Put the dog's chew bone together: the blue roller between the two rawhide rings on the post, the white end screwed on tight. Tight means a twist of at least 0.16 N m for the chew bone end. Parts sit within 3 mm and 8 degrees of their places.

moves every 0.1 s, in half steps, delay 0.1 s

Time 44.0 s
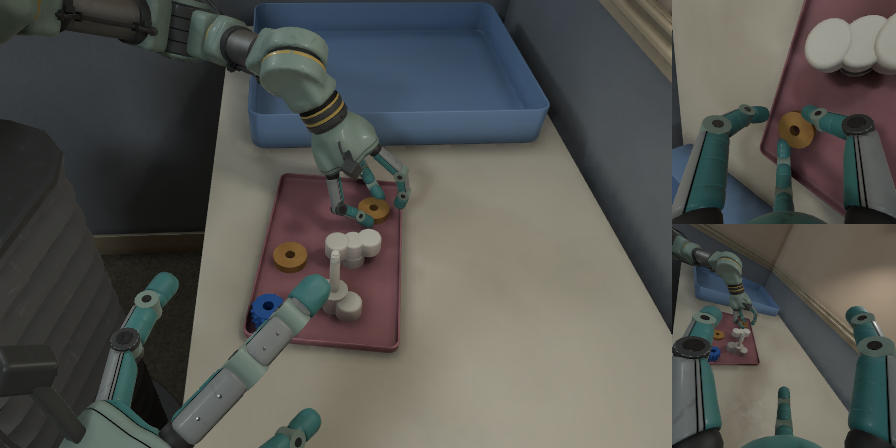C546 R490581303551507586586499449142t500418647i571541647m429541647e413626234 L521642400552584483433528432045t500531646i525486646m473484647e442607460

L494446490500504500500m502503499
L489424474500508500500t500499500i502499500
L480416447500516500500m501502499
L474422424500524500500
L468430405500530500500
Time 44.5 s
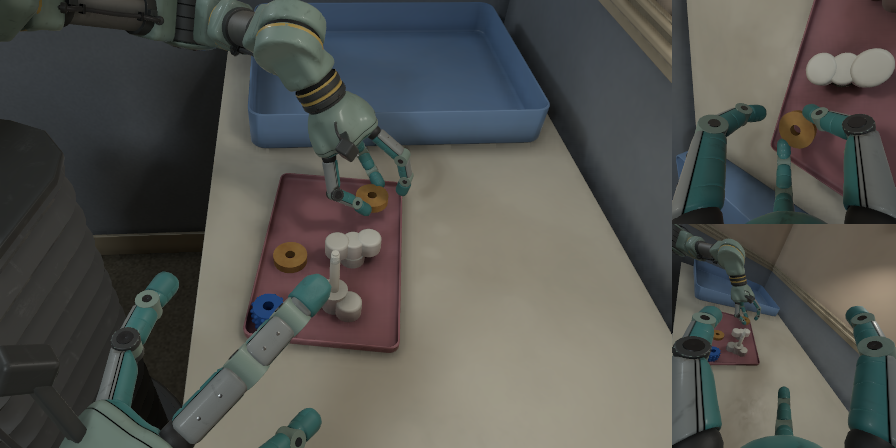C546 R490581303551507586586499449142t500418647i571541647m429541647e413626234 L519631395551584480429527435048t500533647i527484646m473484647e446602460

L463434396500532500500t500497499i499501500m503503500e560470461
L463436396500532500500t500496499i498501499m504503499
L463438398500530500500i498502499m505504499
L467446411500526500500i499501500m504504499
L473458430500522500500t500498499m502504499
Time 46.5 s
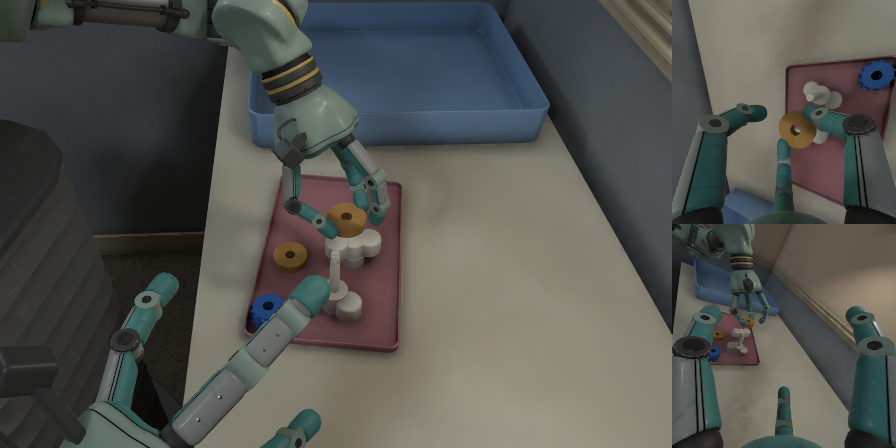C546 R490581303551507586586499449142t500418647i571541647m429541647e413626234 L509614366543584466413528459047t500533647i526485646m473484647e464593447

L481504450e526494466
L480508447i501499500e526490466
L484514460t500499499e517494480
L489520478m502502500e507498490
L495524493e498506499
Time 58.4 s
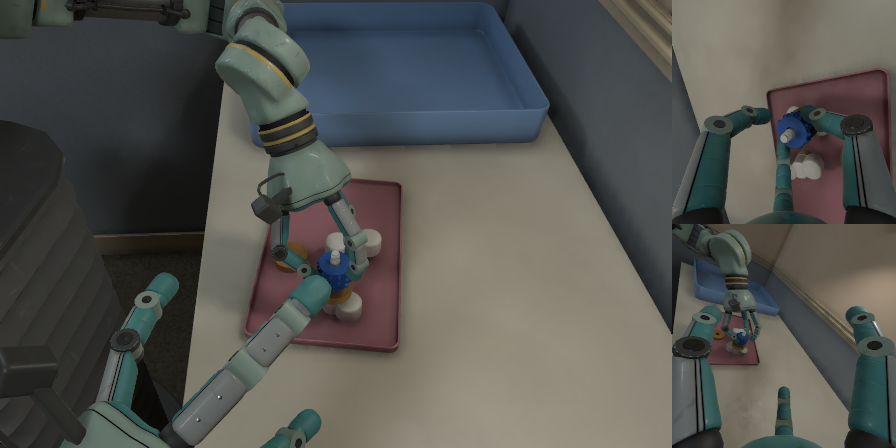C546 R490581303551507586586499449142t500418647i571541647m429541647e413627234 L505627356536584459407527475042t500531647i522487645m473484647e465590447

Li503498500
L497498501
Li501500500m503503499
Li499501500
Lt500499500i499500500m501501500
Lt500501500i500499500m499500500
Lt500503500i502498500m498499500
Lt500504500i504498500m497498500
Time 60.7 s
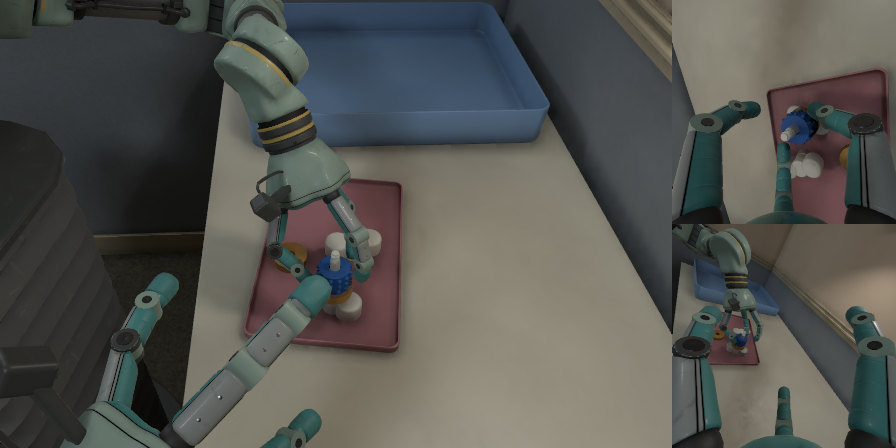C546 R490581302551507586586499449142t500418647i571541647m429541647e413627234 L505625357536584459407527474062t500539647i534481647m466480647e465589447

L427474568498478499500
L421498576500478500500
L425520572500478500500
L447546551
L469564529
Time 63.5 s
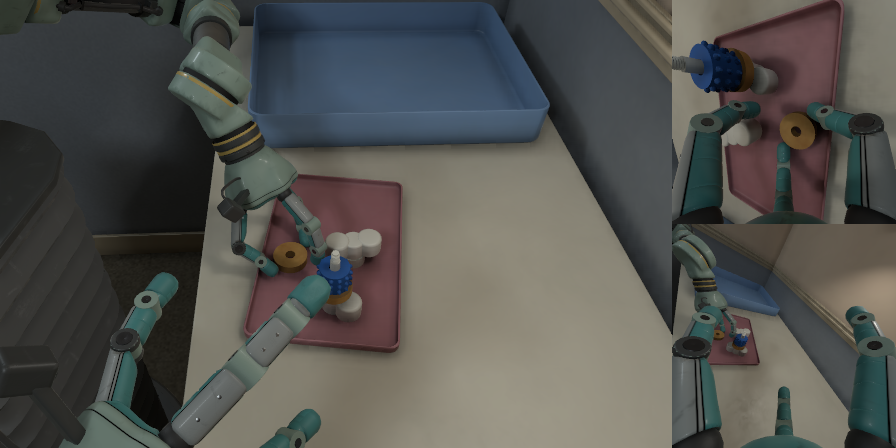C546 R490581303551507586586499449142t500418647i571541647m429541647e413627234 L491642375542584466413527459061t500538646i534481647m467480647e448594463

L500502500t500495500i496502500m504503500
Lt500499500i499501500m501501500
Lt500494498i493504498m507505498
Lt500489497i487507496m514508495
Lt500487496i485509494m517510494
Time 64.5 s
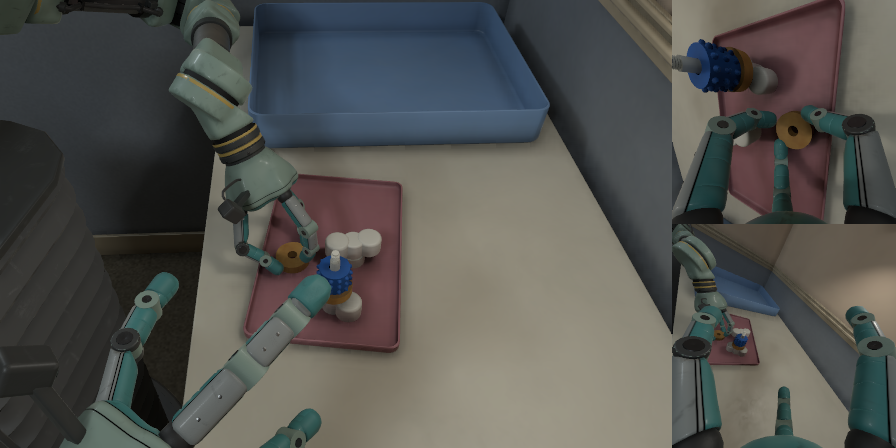C546 R490581303551507586586499449142t500418647i571541647m429541647e413627234 L491642375542584466413527459037t500531646i516491642m475481646e448595463

Lt500498500i506496502m501507499
Li505497502m502505499
L497492501t500499500
L497474501
L501446498t500498500
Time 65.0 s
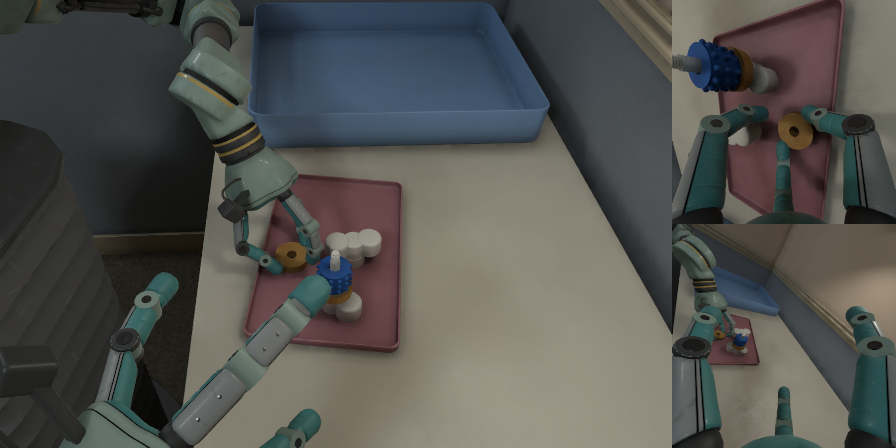C546 R490581303551507586586499449142t500418647i571541647m429541647e413627234 L491642375542584466413527459047t500532646i525486646m471483647e448595463

L505418496t500496499i499500500m504505499
L522404489i499501500m505505499
L543404477m505504499
L565410466m504504499
L577418459t500497499i501499500m503503499
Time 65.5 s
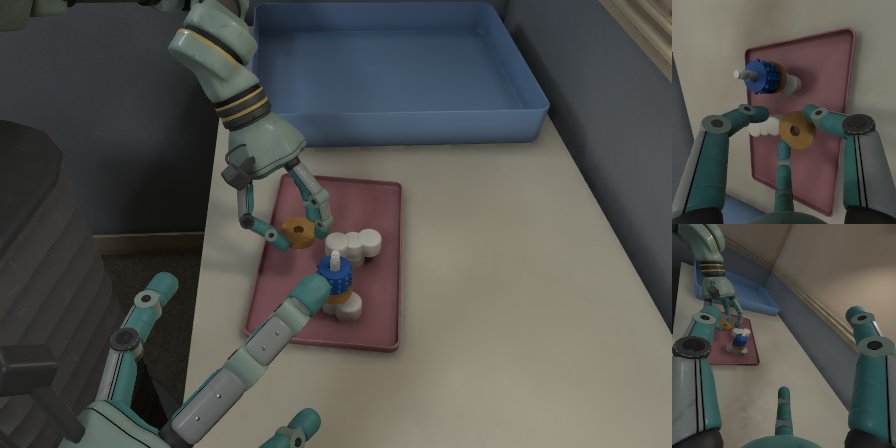C546 R490581303551507586586499449142t500418647i571541647m429541647e413627234 L496627373542584466413527459047t500532647i524486646m471483647e453588461

L574428461i502499500
L558444469t500498499m502503499
L537462481
L519478489t500496500i499501500m505504499
L509488496t500493499i495502499m508506498
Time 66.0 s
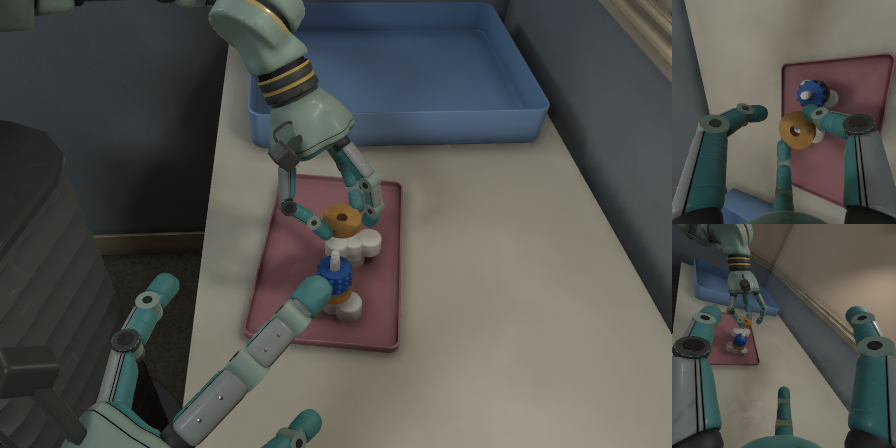C546 R490581302551507586586499449142t500418647i571541647m429541647e413627234 L508615367542584466413527459048t500532646i526485646m471483647e463582452

Lt500492498i494503498m509507497
L501496498t500494498i497501499m506506498
Lt500496498i501499500m504506498
Lt500497499i503498501m502505499
Lt500498499i504498501
Li504498501m501503499
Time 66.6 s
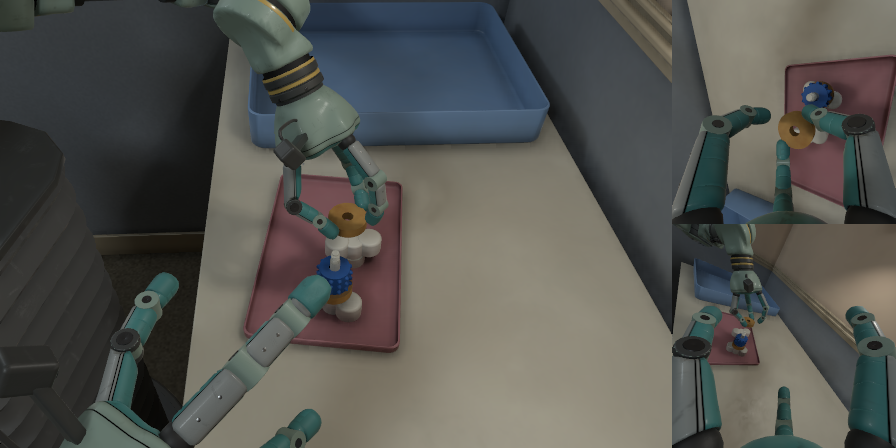C546 R490581303551507586586499449142t500418647i571541647m429541647e413627234 L509614366542584466413527459045t500532646i523486645m472483647e464581451

Lt500498500
Lt500496499i499501500m504504499
Lt500494499i495503499m508506498
L497496496
L493498483i498501499m506506498e510510485
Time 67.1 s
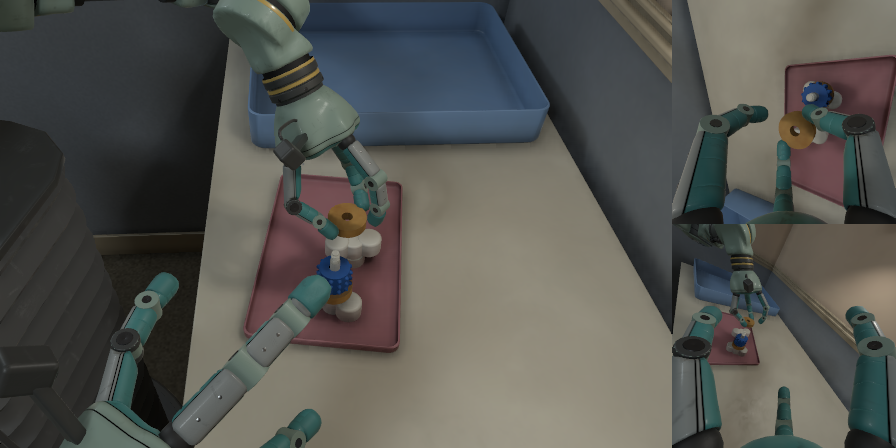C546 R490581303551507586586499449142t500418647i571541647m429541647e413627234 L509614366542584466413527459046t500532647i524486646m472483646e464581451

L486498466t500496499i501499500m503505499e520512470
L481502450t500497499i503498501m502505499
L479506444i504498501m501504499
L485512459t500498499
L489520477i503499501m501503500
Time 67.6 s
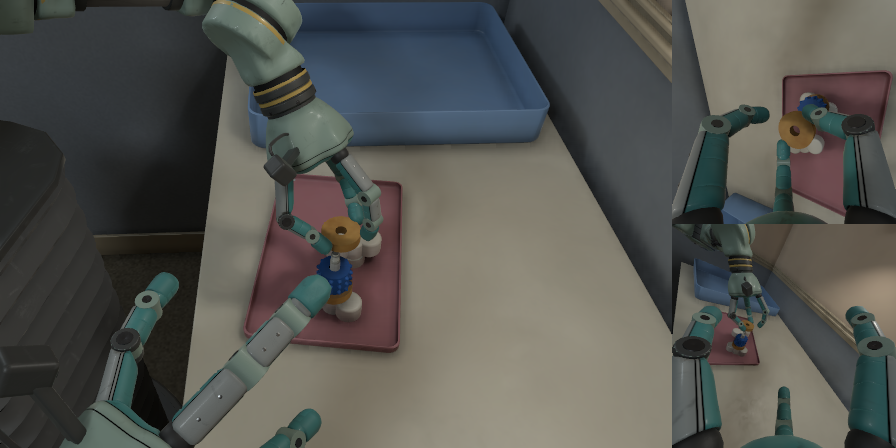C546 R490581303551507586586499449142t500418647i571541647m429541647e413627234 L507615360542584466413527459046t500532647i524486646m472483647e468583446

L494524490m502502500
L496528498t500496499i498501500m505504499
L497528501t500495499i497502499m507505498
L497528501m506505498
L497520501t500496499i499500499m504504498
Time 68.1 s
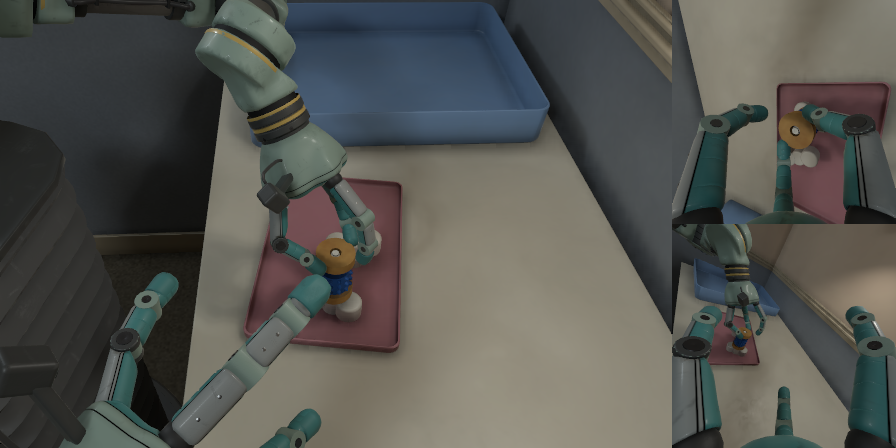C546 R490581303551507586586499449142t500418647i571541647m429541647e413627234 L506620357542584466413527459047t500532647i525486646m471483647e469586444

Lt500497499i501499500m503504499
Lt500498500i502498501m502503500
Li503499501m501503500
hold
Lt500498499i501499500
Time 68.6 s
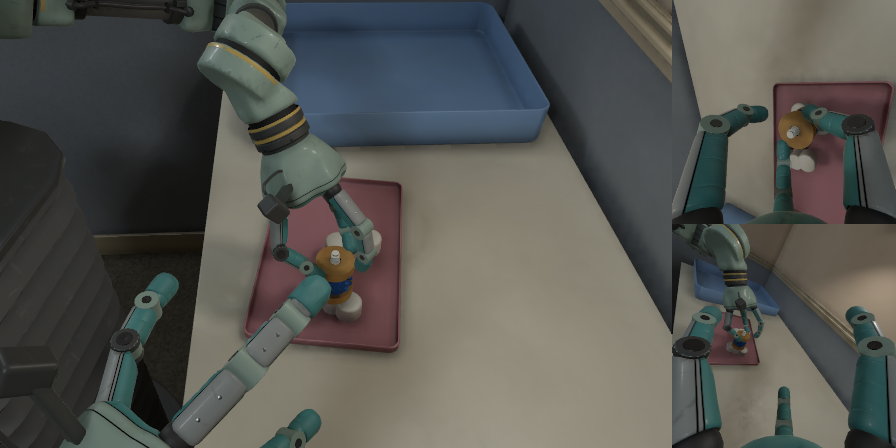C546 R490581302551507586586499449142t500418647i571541647m429541647e413627234 L506623357542584466413527459048t500532647i526485646m471483647e468587444

Rt500508500i493496500m507496500 Lt500499500m501501500
Rt500512500i490494500m510494500 Lt500499500i499500500m501500500
Rt500511500i491495500m509495500 Lt500501500i501500500m499499500
Rt500508499i491495499m509495499 Lt500503500i502499500m497499500
Rt500506500i491495500m509495500 L500498500t500504500i504498500m496498500
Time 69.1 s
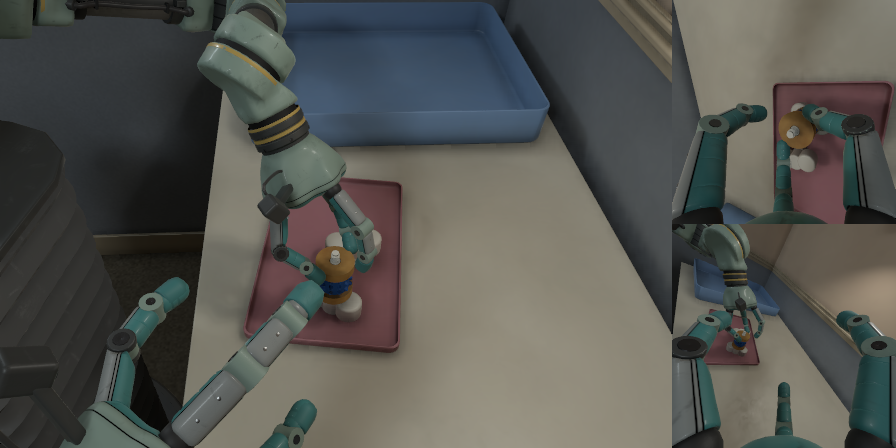C546 R490581302551507586586499449125t500429647i561535647m439535647e413627234 L506623357542584466413527459049t500533647i526485646m470482647e468588444

Rt500505500i491495500m509495500 Lt500506499i506497500m495498499
Rt500506500i490494500m510494500 Li505497500m498499499
Rt500507500i490494500m510494500 Lt500502500
Rt500508500i490494500m510494500
Rt500508500i490494500m510494500 Li501499500
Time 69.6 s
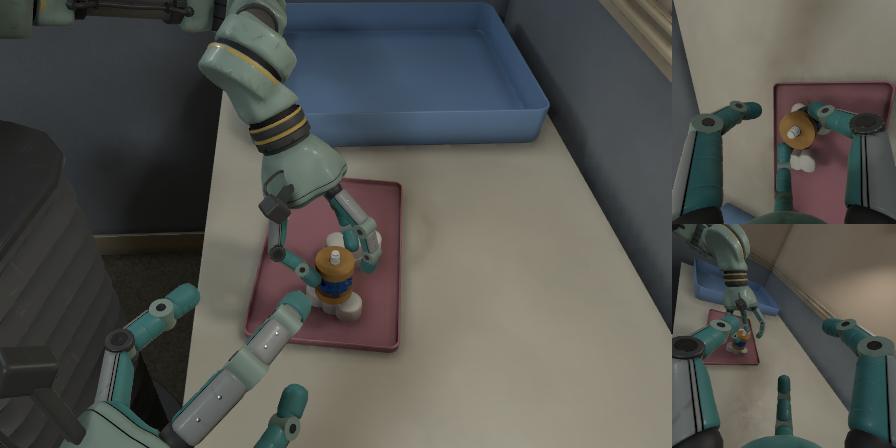C546 R490581302551507586586499449096t500440647i547527647m453527647e413627234 L506623357542584466413527459062t500539646i533481646m466480647e468588444

Rt500508500i490494500m510494500
Rt500508500i490494500m510494500
Rt500508500i489494500m511494500
Rt500511500i494497500m506497500
Rt500512500i495497500m505497500
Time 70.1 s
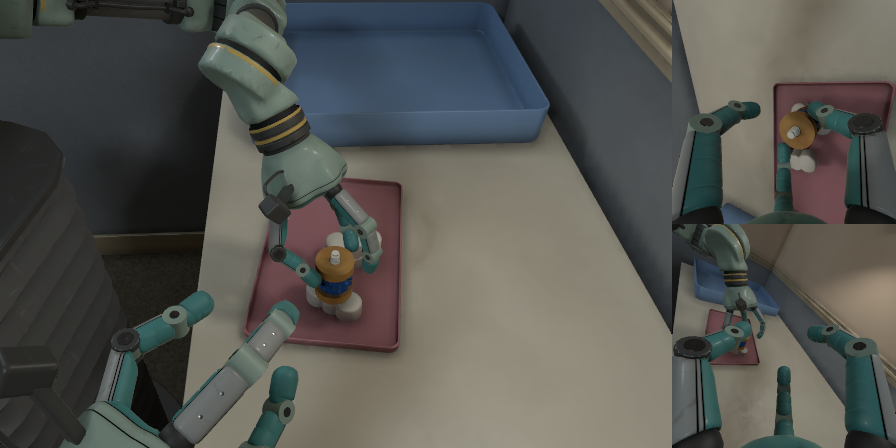C546 R490581303551507586586499449065t500452647i532518647m468518647e413627234 L506623357542584466413527459062t500539647i533481646m466480646e468588444

Rt500512500i497498500m503498500
Rt500502499i496498499m504498499
Rt500509497i486492495m514492495
Rt500502499i498499499m502499499
Rt500509498i491495497m509495497
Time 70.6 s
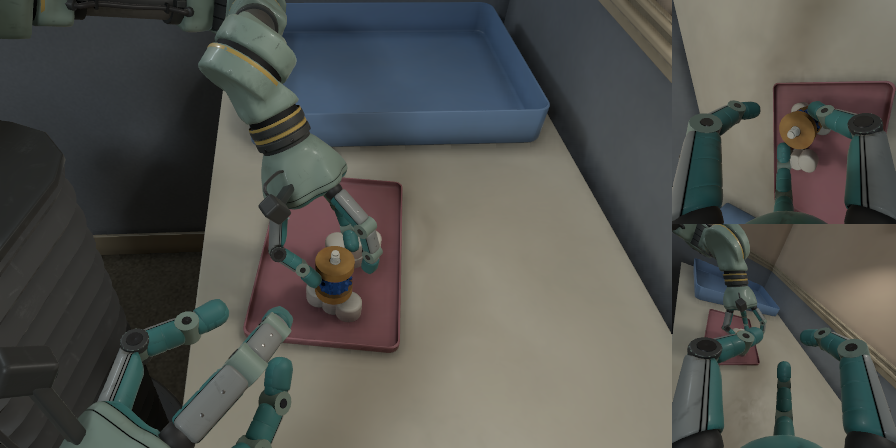C546 R490581303551507586586499449042t500466646i523513646m477513645e413627234 L506623357542584466413527459062t500539647i533480646m466480646e468588444

Rt500500501i506504502m494504502
Rt500501500i500500501m500500501
Rt500498502i507504502m493504502
hold
Rt500500501i504502501m496502501
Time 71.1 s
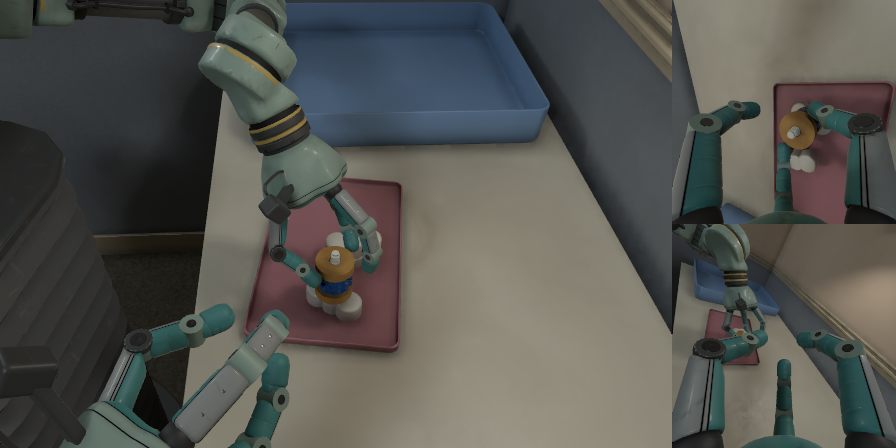C546 R490581303551507586586499449038t500470646i522513646m478513646e413627234 L506623357542584466413527459062t500539647i533480646m466480646e468588444

hold
L497488501
L497470501
L498448504499494502500
L498430508499486506500
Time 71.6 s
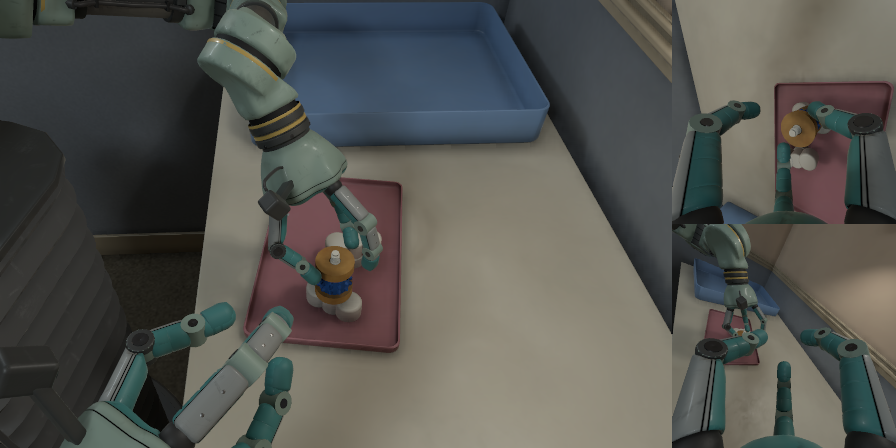C546 R490581303551507586586499449044t500470647i526515647m474515647e413627234 L506621357542584466413527459062t500539647i533480646m466480646e468587444

L501434516498470513500
L502454526498454521500
L505480534499438529500
L507498539499430533500
L506506541501428534500
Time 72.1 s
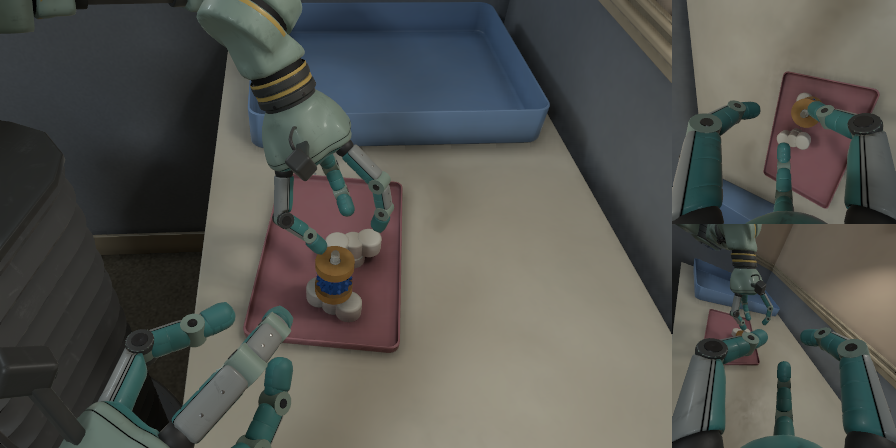C546 R490581302551507586586499449044t500470647i526515647m474515647e413627234 L507612361539589476424517437062t500539647i533480646m466480646e471579442

L508508542501426534500e513480484
L507508544501426534500e510478489
L507508544501426534500e508476493
L507508544501426534500e507476495
L508510542499426533500
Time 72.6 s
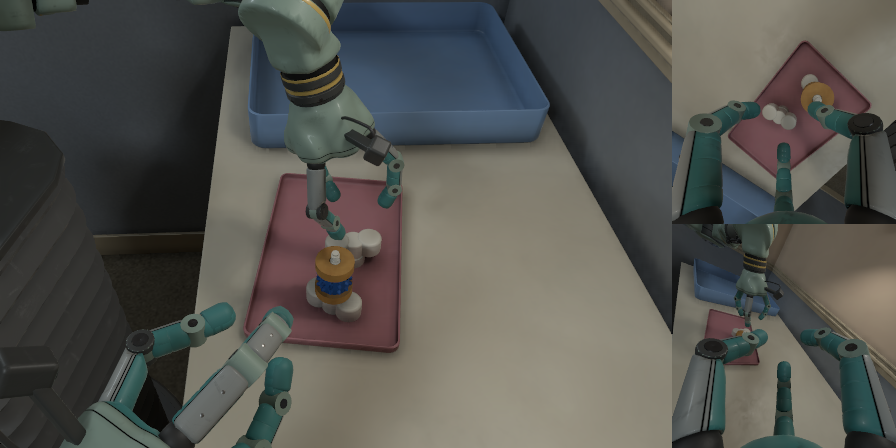C546 R490581302551507586586499449044t500470647i526515647m474515647e413627234 L508614370524597493463503407062t500539647i533480646m466480646e474574440

L508512542499428533500
L508520542499430533500
L506536537500440527500
L504560527501456521500
L501572516501474512500
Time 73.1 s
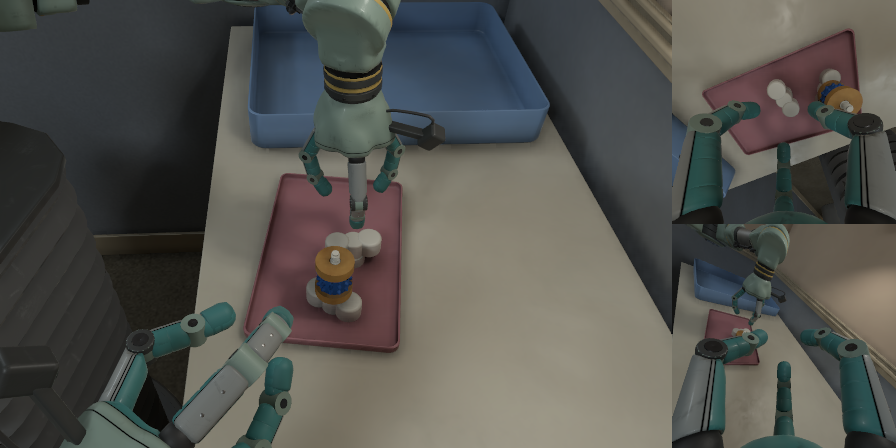C546 R490581302551507586586499449044t500470647i526515647m474515647e414627234 L509619379504600499510499401062t500539647i533480646m466480646e474573439

L500564509
L498546504
L497528501
hold
L498506499
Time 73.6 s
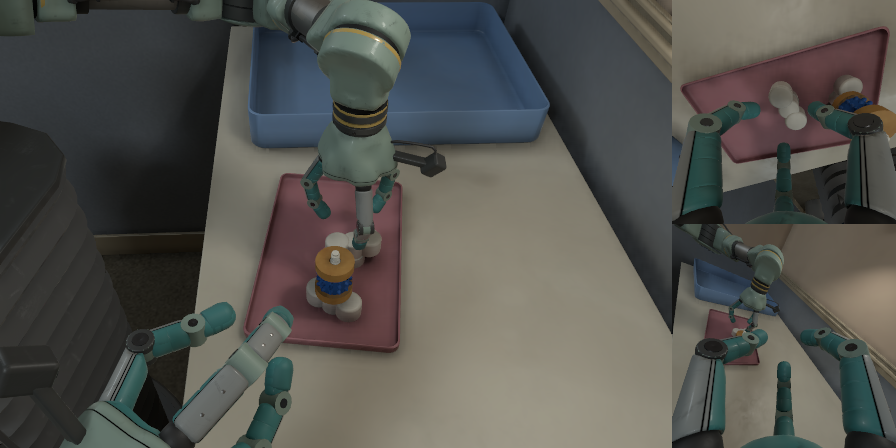C546 R490581303551507586586499449044t500470647i526515647m474515647e414627234 L510630380500600500518500402062t500539647i533480646m466480646e473580439

hold
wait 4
R497496501
R495494502
hold
hold
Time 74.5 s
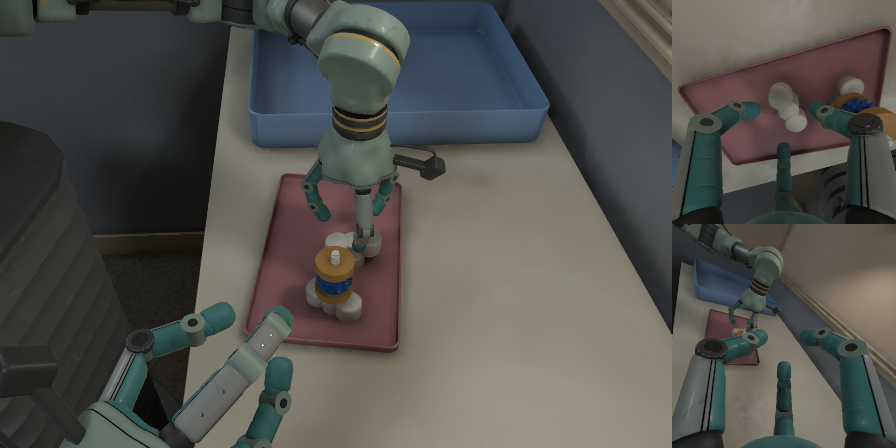C546 R490581303551507586586499449044t500470647i526515647m474515647e414627234 L510631380500600500518500402062t500539647i533480646m466480646e473581439

hold
hold
L497508501
L499520502
L499530502
L499532502
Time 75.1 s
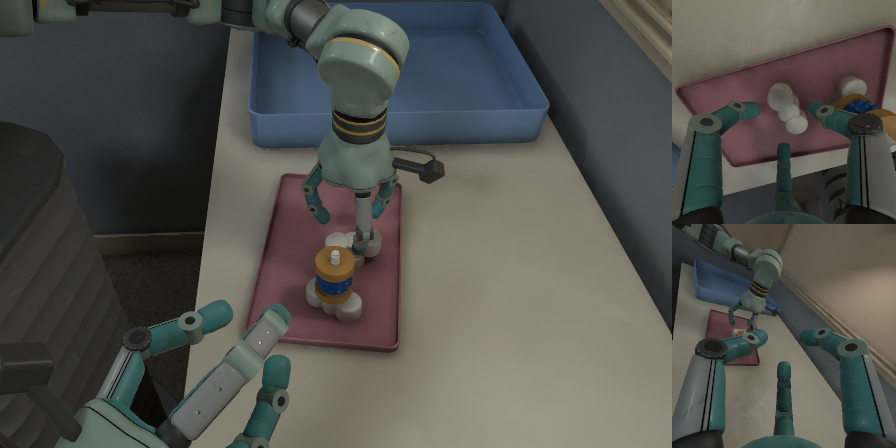C546 R489581303551507586586499449044t500470647i526515647m474515647e414627234 L510632380500600500518500402062t500539647i533480646m466480646e472582439

L497530501e494528495
L497524501
L497514501
hold
hold
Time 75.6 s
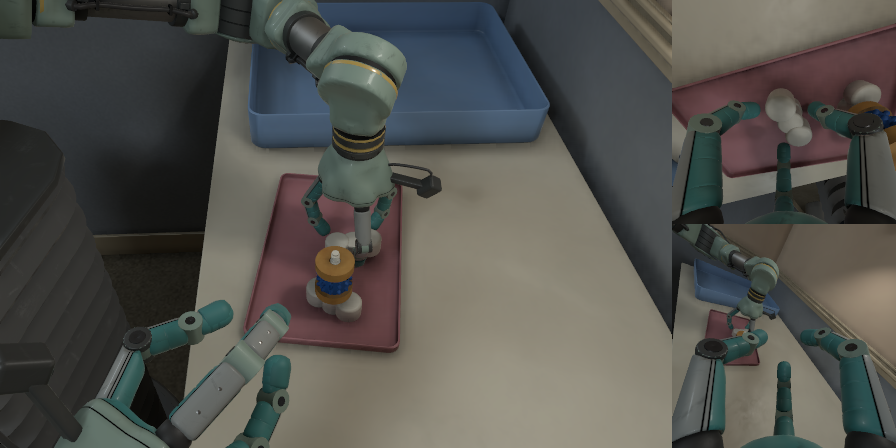C546 R489581303551507586586499449044t500470647i526515647m474515647e413626234 L510638380500600500518500402062t500539647i533480646m466480646e471586439

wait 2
L498500499t500494499i496502500m504503500
L498504499
Lt500495500i496502500m504503500
Lt500496500i497502500m504502500
Lt500496500i497502500m504502500
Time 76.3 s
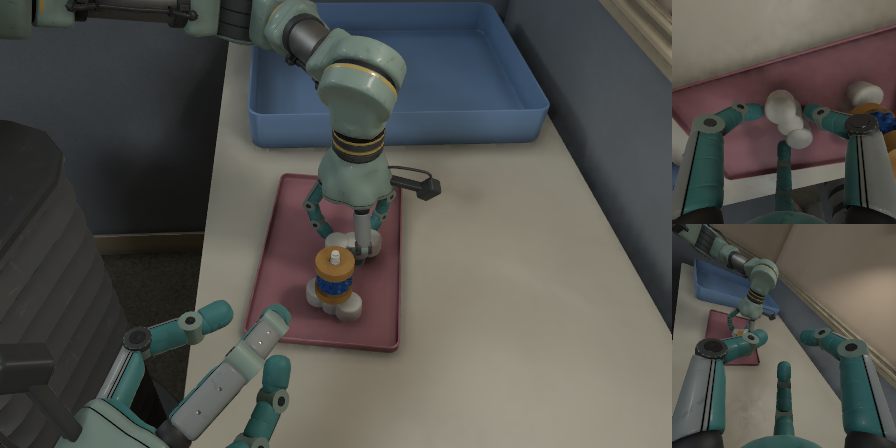C546 R489581303551507586586499449044t500470647i526515647m474515647e413626234 L510639380500600500518500402053t500534646i530482646m470483646e471587439

Lt500495500i497502500m504502500
Lt500496500i497502500m504502500
Lt500496500i497502500m504502500
Rt500507503i505503500m495503500 Lt500501500i497502500m499500500
Rt500516497 Lt500495498i495503498m506504498
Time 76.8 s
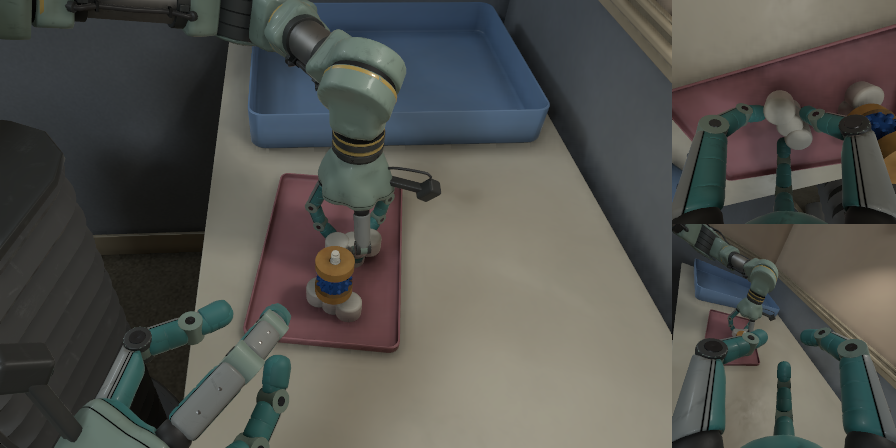C546 R489581303551507586586499449044t500470647i526515647m474515647e413626234 L510639380500600500518500402043t500529647i526484646m475485647e471587439

Rt500524489 Lt500485494i484510493m517511492
Rt500524487 Lt500477490i475515487m527516485
Rt500522484 Lt500475489i476517486m523516486
Rt500518486 Li484517490m509511495
Rt500515487 Li499510499m502514497
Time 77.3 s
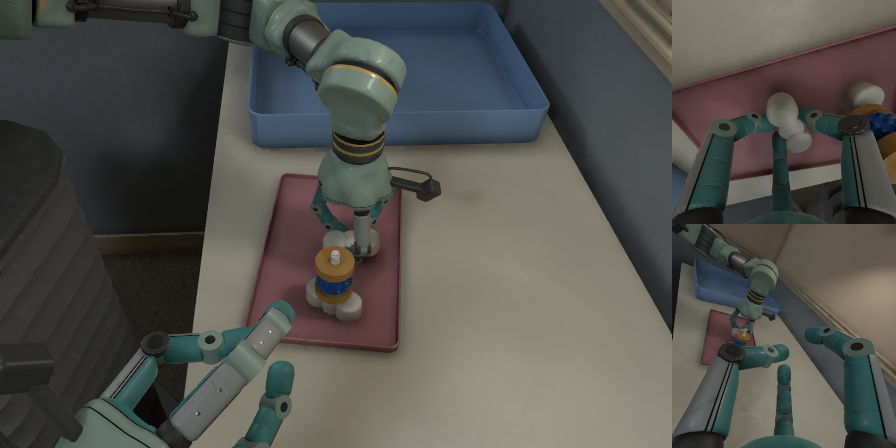C546 R489581303551507586586499449032t500501634i531518647m469518647e413626234 L510639380500600500518500402021t500526646i509490640m491488641e471587439

Rt500513489 Lt500476489i499511498m503516496
Rt500512483 Li499512497m503517495
Rt500511486 Li498513496m503518494
Rt500507490 Li499514496m503519494
Rt500503494 Lm503520494
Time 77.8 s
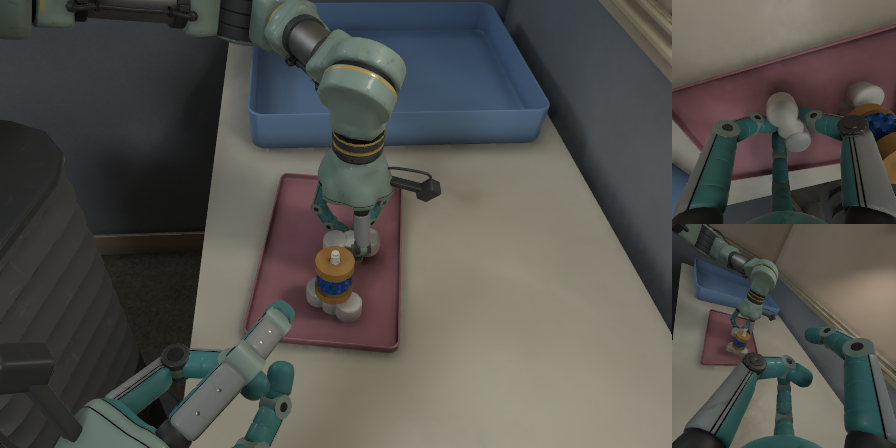C546 R489581303551507586586499449047t500524611i531518647m469518647e413626234 L510639380500600500518500402020t500526646i509490641m491488642e471587439

Li499514496
Rt500500496 Lt500475487m502521493
Rt500500496 L497494501i500514496
Rt500500496 L497478501t500474487i501514497m501521494
Rt500500496 L497458501
